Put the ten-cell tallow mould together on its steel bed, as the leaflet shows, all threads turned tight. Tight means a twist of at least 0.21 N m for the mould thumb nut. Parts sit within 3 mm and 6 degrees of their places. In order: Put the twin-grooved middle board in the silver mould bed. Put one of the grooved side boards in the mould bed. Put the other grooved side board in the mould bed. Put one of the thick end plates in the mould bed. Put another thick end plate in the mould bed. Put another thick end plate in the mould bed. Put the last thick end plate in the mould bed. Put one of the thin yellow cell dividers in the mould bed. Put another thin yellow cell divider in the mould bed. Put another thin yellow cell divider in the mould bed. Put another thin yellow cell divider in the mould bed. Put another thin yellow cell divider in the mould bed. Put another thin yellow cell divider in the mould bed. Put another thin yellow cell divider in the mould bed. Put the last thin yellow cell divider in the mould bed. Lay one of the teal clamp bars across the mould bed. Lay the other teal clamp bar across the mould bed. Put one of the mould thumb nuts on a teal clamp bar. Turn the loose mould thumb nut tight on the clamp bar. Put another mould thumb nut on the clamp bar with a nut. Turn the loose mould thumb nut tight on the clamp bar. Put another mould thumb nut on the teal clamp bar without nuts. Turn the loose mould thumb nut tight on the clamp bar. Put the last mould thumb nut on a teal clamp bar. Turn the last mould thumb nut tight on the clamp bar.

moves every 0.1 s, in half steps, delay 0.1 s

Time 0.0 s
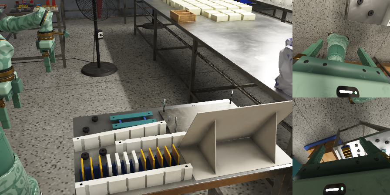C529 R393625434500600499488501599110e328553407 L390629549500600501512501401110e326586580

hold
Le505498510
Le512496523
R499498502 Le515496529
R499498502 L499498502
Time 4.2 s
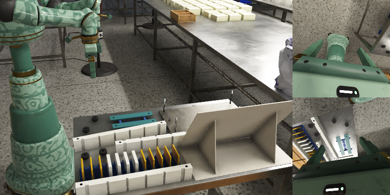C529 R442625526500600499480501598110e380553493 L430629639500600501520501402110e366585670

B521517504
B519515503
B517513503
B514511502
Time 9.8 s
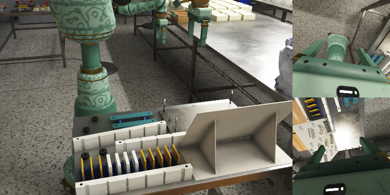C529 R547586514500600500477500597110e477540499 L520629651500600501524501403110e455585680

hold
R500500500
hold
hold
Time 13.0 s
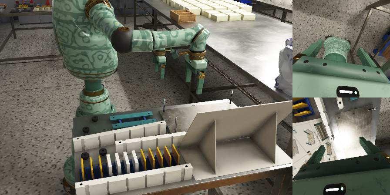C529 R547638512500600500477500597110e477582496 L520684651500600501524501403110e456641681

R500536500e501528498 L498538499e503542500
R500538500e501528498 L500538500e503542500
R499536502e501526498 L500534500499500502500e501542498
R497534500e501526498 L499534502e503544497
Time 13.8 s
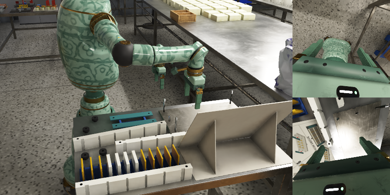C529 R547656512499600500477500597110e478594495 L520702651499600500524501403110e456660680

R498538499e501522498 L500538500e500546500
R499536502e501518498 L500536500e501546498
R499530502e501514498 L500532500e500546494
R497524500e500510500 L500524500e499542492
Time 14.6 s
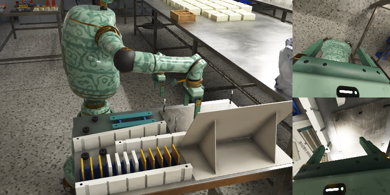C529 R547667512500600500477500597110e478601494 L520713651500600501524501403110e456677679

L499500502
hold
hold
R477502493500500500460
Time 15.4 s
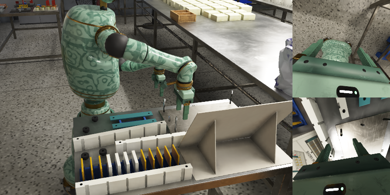C529 R534669507500600500477500597055e471586495 L520713651500600501524501403110e456677679

R420508421
R442508420
R463510429
R482518456
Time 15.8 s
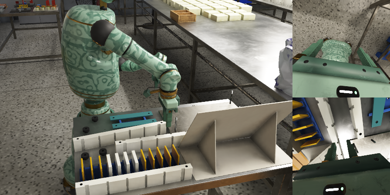C529 R519670491500600500478500597033e459575497 L520713651500600501524501403110e456677679

R494524482
R498516496
hold
hold
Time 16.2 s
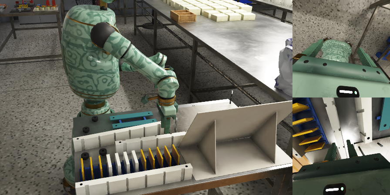C529 R517674487500600500478500597033e459577496 L520713651500600501524501403110e456677679

hold
R500500500
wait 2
R497518495
R495536490498500499500
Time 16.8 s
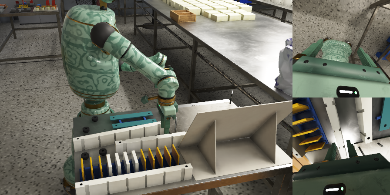C529 R517675487500600500478500597033e459577496 L520713651500600501524501403110e456677679

R496544492e509528492
R498544496
R500538500
R498530499
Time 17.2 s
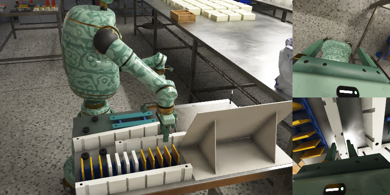C529 R517684485500600500478500597033e461583494 L520714651500600501524501403110e456678679

R497518500
R499504502499500502467
hold
hold
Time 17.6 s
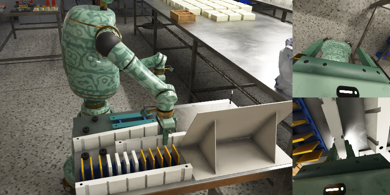C529 R516688485500600499478501597023e463585494 L520713651500600501524501403110e456677679

hold
R500496500
R500474500
R500448500
R497426500
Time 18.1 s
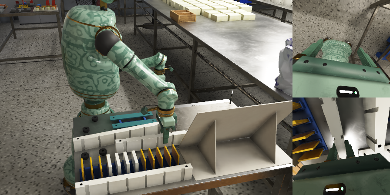C529 R517684485499600499478501597024e462584494 L520714651500600501524501403110e456678679

R502412501
R510410506501500498500
R527422515
R559450532
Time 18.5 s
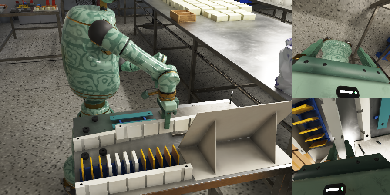C529 R518666486500600499478501597024e457575497 L520713651500600501524501403110e456677679

R589478550
R603494561e568556487
R600496567
R585496567
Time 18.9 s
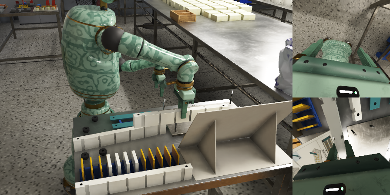C529 R538662497499600499478500598024e468581496 L520714651500600501524501403110e456677679

R568496565500498497500
R559496566501498498500e551654504
R558498573e560672525
R565496587e581628550
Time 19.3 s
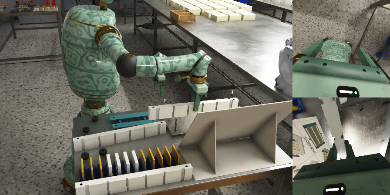C529 R552662512498600500478500597024e481606495 L520714651500600501524501403110e456677679

R565494597
R562494597
R552500584500498497500
R539512565
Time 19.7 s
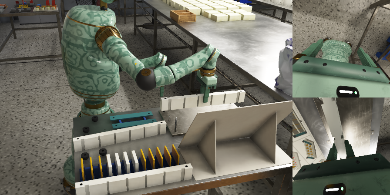C529 R566663532499600499478500597024e499626507 L520714651500600501524501403110e456677679

R526530546500498497500
R517546530
R507544516
R502534507e497526513
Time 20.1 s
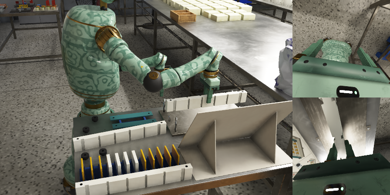C529 R571671541500600499477501597024e506632516 L520714651500600501524501403110e456677679

R499518502
hold
hold
hold
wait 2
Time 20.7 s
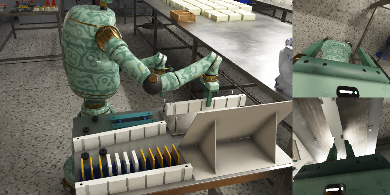C529 R572675541500600499477501597024e505636518 L520714651500600501524501403110e456677679

hold
hold
R497494500
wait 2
R498502499
R498506499
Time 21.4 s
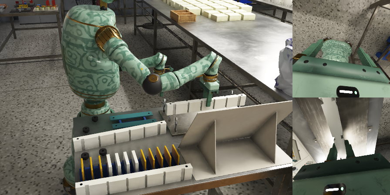C529 R571675541500600499477501597024e505636517 L520714651500600501524501403110e456677679

R498510499
R498510499500502500500
R498510499
R497510500
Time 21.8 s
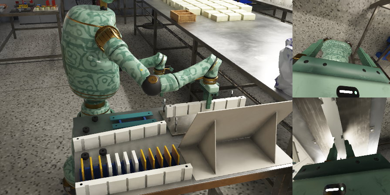C529 R571678540500600499478501597024e505637518 L520714651500600501524501403110e456677679

hold
R499498502
hold
hold
R500508500
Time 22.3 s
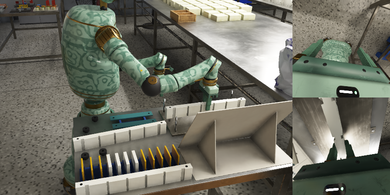C529 R571680540500600499478501597024e504638518 L520714651500600501524501403110e456677679

R500522500
R498522499
R497514500
R497504500
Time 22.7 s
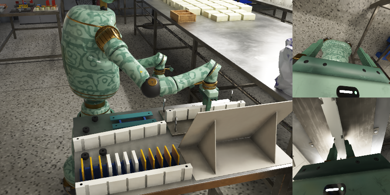C529 R571684540500600499477501597024e504640519 L520714651500600501524501403110e456677679

R499502502500500500510
R500500500500500500509
hold
hold
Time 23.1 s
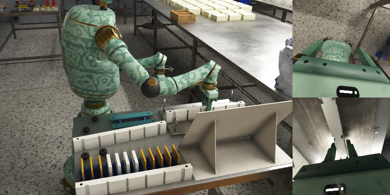C529 R571685540500600499477501597033e503641519 L520714651500600501524501403110e456677679

R497496500
R497474500
R498450499
R494432492
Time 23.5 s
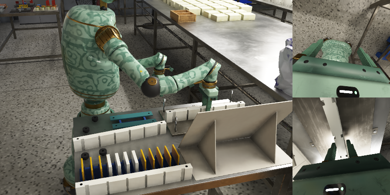C529 R571681540500600499478501597033e504640518 L520714651500600501524501403110e456677679

R481428482
R458450457e465464452
R435478431e434468436
R419494416
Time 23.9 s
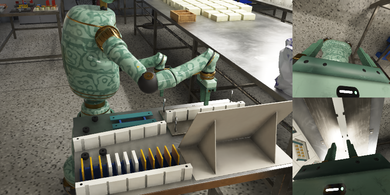C529 R565669533500600499477501597033e501631511 L520714651499600501524501403110e456677679

R413498411e400396420
R421498420e414332437
R433494430e440316472
R434494426e446348496
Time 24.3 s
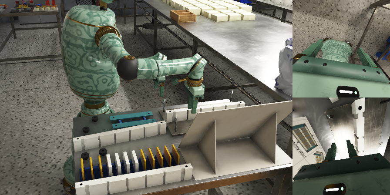C529 R548669516500600499477501597033e481609495 L520713651500600501524501403110e456677679

R426498414e444390505
R421498404
R421498401500500500500
R424496398
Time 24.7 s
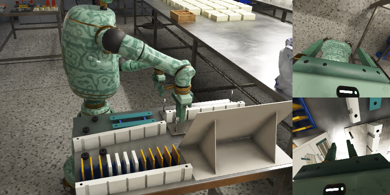C529 R532669496500600499477501597033e469582495 L520714651500600501524501403110e457677679

R426498398
R429500398
R432498395
R433498393
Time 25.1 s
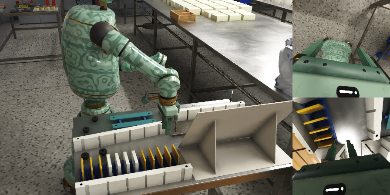C529 R516668473500600500477500597033e458577496 L520714651500600501524501403110e456677679

R435500395
R436500396
R436498396
R441498400497500500500
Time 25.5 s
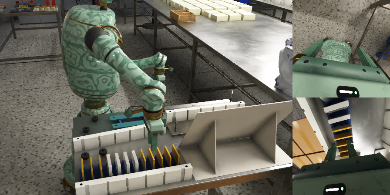C529 R501668450500600500477500597033e454581494 L520714651500600501524501403110e456677679

R449500412e500554487
R459506428e500564487
R467522446e512562489
R479534463e518554494
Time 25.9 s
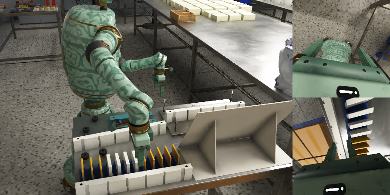C529 R490669432501600500478500597033e454593492 L520713651500600501524501403110e456677679

R494536482e515542497
R501528496e507526498
hold
R500502500
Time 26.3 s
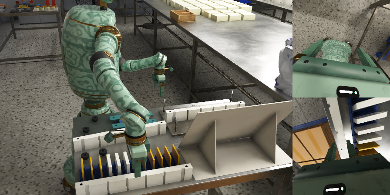C529 R488677428500600499478501597033e457602491 L520714651500600501524501403110e456677679

hold
hold
hold
R497512503
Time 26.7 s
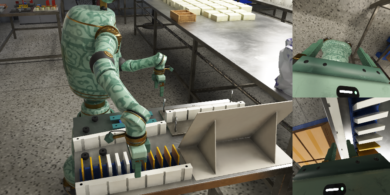C529 R489677428500600499478501597033e457602491 L520714651500600501524501403110e457677679

R498528506
R499536504
R499536502e508524499
R500532500e510528501 Le500500497
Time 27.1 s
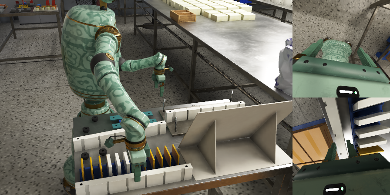C529 R488683429500600499478501597033e457604491 L520713651500600501524501403110e457677679

R501524498500498500500e510520501
R500510500e506508500
R499502502500500500467
hold
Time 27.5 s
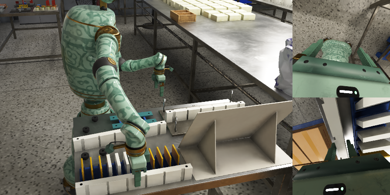C529 R488688429500600499477501597028e459608491 L520714651500600501524501403110e456677679

hold
hold
R498496499
R496476499
R493448499
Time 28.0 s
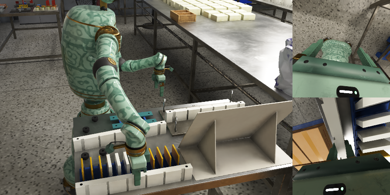C529 R488687429500600500477500597024e459608491 L520714651500600501524501403110e456678679

R487424500
R484412500
R483410501
R481416510
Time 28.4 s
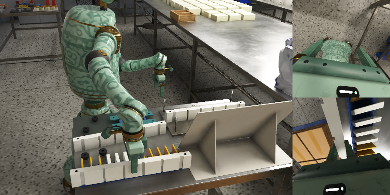C529 R485670428500600499477501597024e452601491 L520714651500600501524501403110e456677679

R477438543
R474460580
R470480606
R470492622
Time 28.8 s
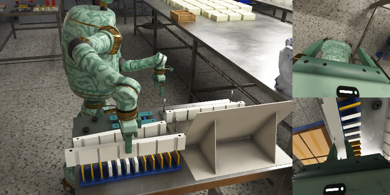C529 R480659440500600498477502597024e438590494 L520714651500600501524501403110e456677679

R475498628
R482498629e437466541
R499498628e456472533
R519500626e479470524
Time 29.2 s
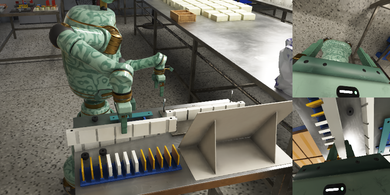C529 R476658467500600498477502597024e420580504 L520713651500600501524501403110e456677679

R538500622e505472510
R558498615
R575498603
R586500594e576492470
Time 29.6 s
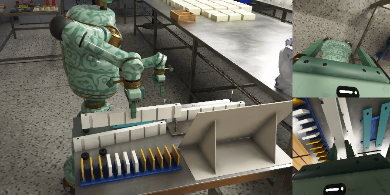C529 R486658492500600498477502597024e420573506 L520713651500600501524501403110e456677679

R592500589e587506466
R596500587e597512467
R596498587e604522467
R595498586e607536470
